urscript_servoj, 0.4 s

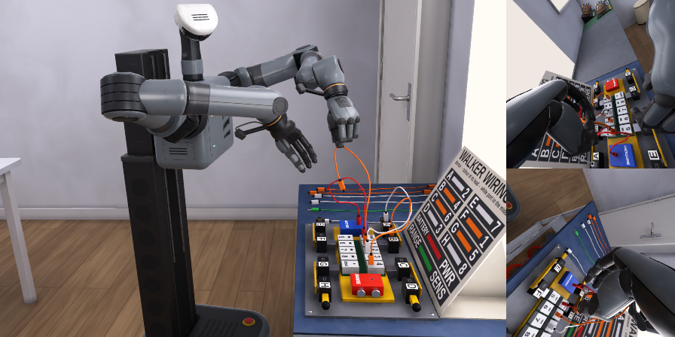R joints 37 111 -31 138 -70 40 120, 408 -161 244, 56 -16 -81, 0 98 -20, 31, tips 17 23 124, 26 70 125, 6 71 125, -15 71 121. L joints 99 49 -78 115 85 -52 35, 502 -107 284, 0 0 -100, -53 85 0, 0, tips 18 -38 108, 24 -50 109, 6 -45 64, -14 -43 56. Torso joints 558. Base. Camera 609 -1358 623, -26 92 -30, 97 26 -5
servoj([0.6406, 1.9406, -0.5344, 2.4115, -1.2296, 0.6906, 2.0915]) # right
rq_move(172) # right
set_thumb([0.017, 0.023, 0.124]) # right
set_index([0.026, 0.070, 0.125]) # right
set_middle([0.006, 0.071, 0.125]) # right
set_ring([-0.015, 0.071, 0.121]) # right
servoj([1.7225, 0.8570, -1.3608, 2.0068, 1.4808, -0.9140, 0.6115]) # left
rq_move(255) # left
set_thumb([0.018, -0.038, 0.108]) # left
set_index([0.024, -0.050, 0.109]) # left
set_middle([0.006, -0.045, 0.064]) # left
set_ring([-0.014, -0.043, 0.056]) # left
set_torso([0.558])
set_base([0.000, 0.000, 0.0000])

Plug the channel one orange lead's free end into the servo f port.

servoj([0.6841, 1.8364, -0.5077, 2.3960, -1.3139, 0.7893, 2.1921]) # right
servoj([1.7654, 0.7524, -1.3609, 1.9553, 1.4605, -0.9312, 0.6826]) # left
set_thumb([0.019, -0.048, 0.102]) # left
set_index([0.023, -0.040, 0.102]) # left
set_middle([0.006, -0.044, 0.064]) # left
set_ring([-0.013, -0.042, 0.056]) # left
set_torso([0.557])
